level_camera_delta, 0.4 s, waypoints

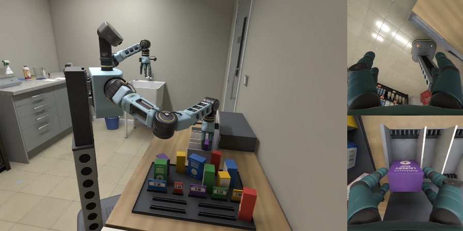R 196 484 915, 0 100 0, 16 0 99, 67, tips 19 -42 131, 19 42 131, -19 41 131, -19 -41 131. L -213 210 1523, 0 100 0, 42 0 -91, 112, tips 19 66 131, 19 -66 131, -19 -66 131, -19 66 131. Base. Camera 1431, 1 34 94, 100 -4 0

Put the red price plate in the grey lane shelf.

R500482499500500500501t500500500i500500500m500500500r500499500 B500500500
